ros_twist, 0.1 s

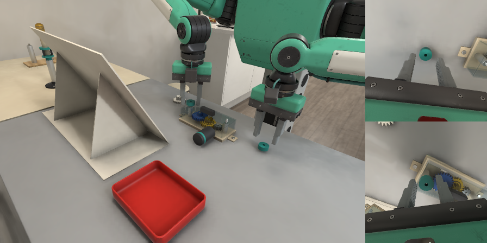R 517 -26 65, 0 0 -100, -65 76 0, 37. L 484 220 47, 0 -1 -100, 7 -100 1, 40. Base. Camera 960 406 354, -59 -62 -51, -74 68 3

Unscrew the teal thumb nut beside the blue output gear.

right_twist: {linear: {x: -0.005, y: 0.003, z: 0.003}, angular: {x: -0.01, y: 0.01, z: -2.17}}
right_gripper: {position: 0.037}
left_twist: {linear: {x: 0.000, y: 0.000, z: 0.000}, angular: {x: 0.00, y: 0.00, z: 0.00}}
left_gripper: {position: 0.040}
cmd_vel: {linear: {x: 0.000, y: 0.000}, angular: {z: 0.00}}
